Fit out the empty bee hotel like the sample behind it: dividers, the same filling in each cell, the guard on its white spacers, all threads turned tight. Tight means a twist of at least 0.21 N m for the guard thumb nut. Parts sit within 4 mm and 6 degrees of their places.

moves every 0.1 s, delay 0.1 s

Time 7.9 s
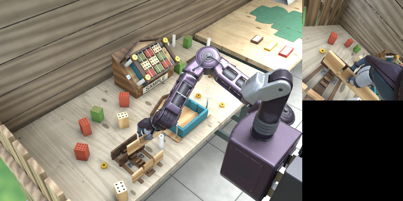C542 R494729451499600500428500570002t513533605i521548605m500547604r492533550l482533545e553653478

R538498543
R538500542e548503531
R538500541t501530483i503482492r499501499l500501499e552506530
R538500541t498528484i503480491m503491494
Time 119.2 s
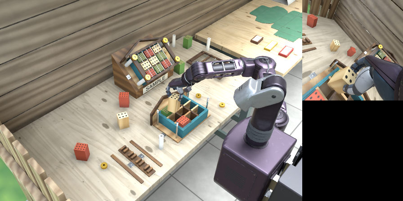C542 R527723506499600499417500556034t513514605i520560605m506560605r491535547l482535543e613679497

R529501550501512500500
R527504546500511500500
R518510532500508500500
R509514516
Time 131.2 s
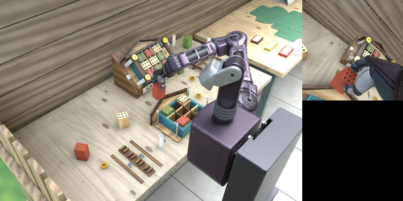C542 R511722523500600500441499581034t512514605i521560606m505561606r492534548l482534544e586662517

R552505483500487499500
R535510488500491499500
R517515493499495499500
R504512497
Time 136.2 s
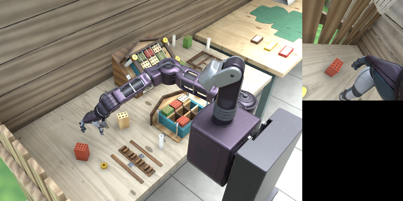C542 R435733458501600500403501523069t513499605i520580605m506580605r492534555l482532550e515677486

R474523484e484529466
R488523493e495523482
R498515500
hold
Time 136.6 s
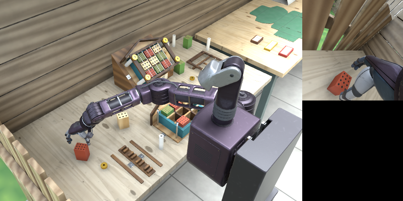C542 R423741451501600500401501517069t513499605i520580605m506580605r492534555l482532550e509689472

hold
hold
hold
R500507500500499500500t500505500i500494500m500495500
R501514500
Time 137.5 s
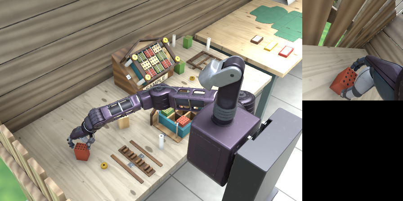C542 R423748452500600500401500516058t513503605i520574605m506575605r492534555l482532550e509695471

Rt500504500i500495500m500495500
Rt500504500i500495500m500495500
Rt500504500i501500500m500495500
Rt500499500i500501500m500495500
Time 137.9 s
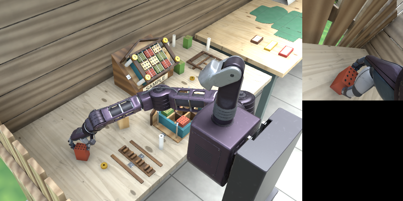C542 R423750452500600501401499515047t513508605i520567605m506568605r492534555l482532550e509695471

Rt500503500i500498500m500498500
Rt500510500i499494500m500495499r500500499l500501499
Rt501518498i499491499m500493498r500500497l501500498
R501498499t501520497i499491499m499491497
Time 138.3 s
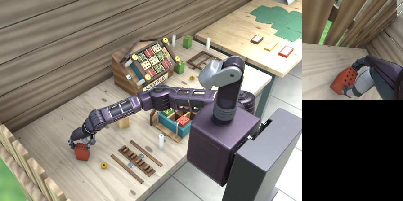C542 R423750452500600501401500515045t513509605i520567605m506567606r492534555l482533549e509695471

R501489499i499490499l501501498
R502477498500498500500t501519497m500490498r500500498l501500498
R508463495500496500500m500490498r500500498
R516453491500494500500r500500498l500500498
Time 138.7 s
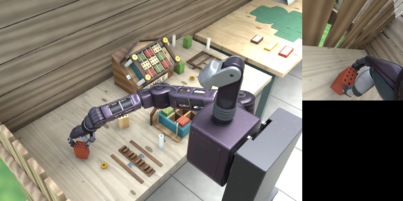C542 R424745451500600501401500514044t513510605i519566606m505566605r492534552l483533547e509693472

R522451488500494500500
R526452486500494500500r500500498l500500498
R528455485500494499500
R527460485500493499500
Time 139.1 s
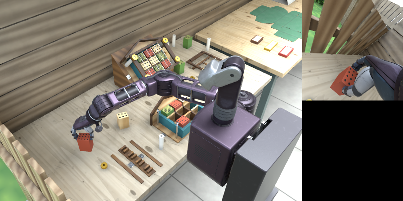C542 R432726447499600501400499506044t513510605i519566606m505566605r492534550l482533545e513684481

R522478488500494499500t500519497r500501498l500501499
R515495491
R508503495
R503502498499499500500
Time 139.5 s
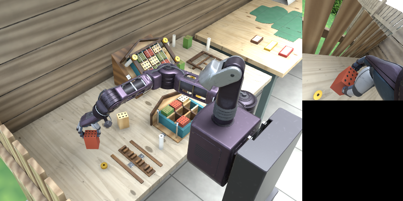C542 R440719443500600501400500500044t513510605i519566606m505566605r492535548l482534544e515680486

hold
hold
hold
B500498501
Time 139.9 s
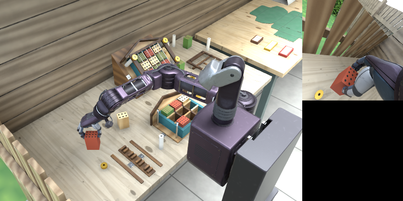C542 R440720443500600500400500499044t513510605i519566606m505566605r492535548l482534544e516680487

B501493502
R501498499 B502485504
B503477507
R502498502500500500500 B503468509
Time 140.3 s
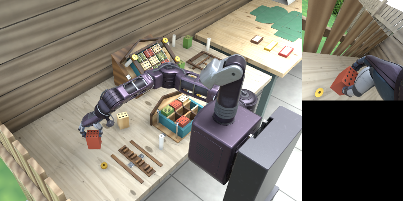C542 R442720445500600500400500498044t513510605i519566606m505566605r492535548l482534544e517680489

B504461511
R502499500 B505454513
B506448515
B507444516
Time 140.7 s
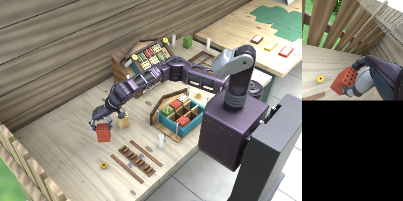C542 R451720454500600500400500495044t513510605i519566606m505566605r492535548l482534544e524680500

B508439517
B508435519
B508432520
B509429520
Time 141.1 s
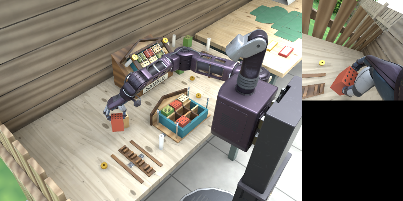C542 R464720470500600500401500489044t513510605i519566606m505566605r492535548l482534544e534680518

B509429520
B509429521
B509430520
B509430520
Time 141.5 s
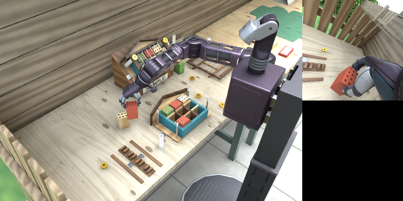C542 R479720489500600500401500483044t512510605i519566606m505566605r492535548l482534544e545680540

B508435519
B508438518
B507444516
R500499498 B506449514
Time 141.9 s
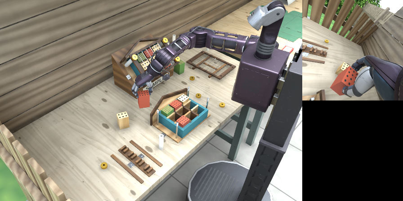C542 R491720507500600500402500478044t512510605i519566606m505566605r492535548l482534544e555680562

B505454513
B505460512
B504469509
B503476507
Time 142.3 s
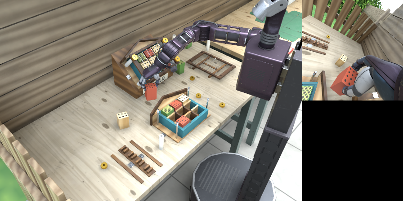C542 R498719519500600500403500474044t512510605i519566606m505566605r492535548l482534544e560680578

B501484505
B500492502
hold
hold
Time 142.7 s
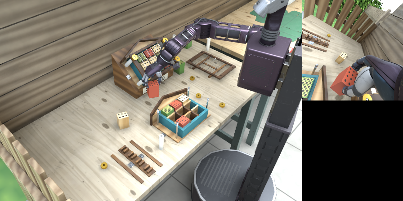C542 R501720522500600500404500473044t512510605i519566606m505566605r492535548l482534544e562680584

hold
hold
hold
R512498497500497500500e502494507
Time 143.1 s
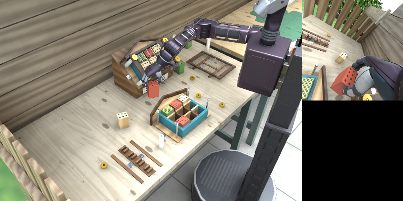C542 R500720522500600500404500473044t512510605i519566606m505566605r492535548l482534544e562680584

R525498494500494500500e505488512
R539498492500490500500e507489517
R548499490500487500500e509496520
R553499489500486500500e509497518
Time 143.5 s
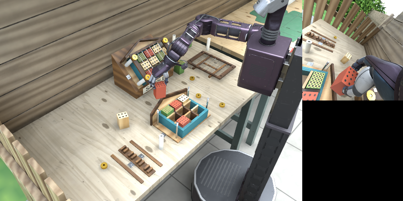C542 R511719520500600500407500464044t512510605i519566606m505566605r492535548l482534544e564677588

R554499489500486499500
R554498489500485499500
R554498488500485499500
R554499488500486499500e504495507
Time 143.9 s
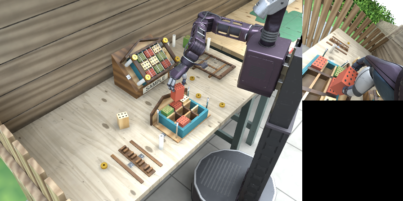C542 R532719516499600500416499446044t512510605i519566606m505566605r492535548l482534544e567677594

R554501488500486499500e503486504
R549508490501487500500e501489502
R543516491501488499500e499501499
R526520494500492499500
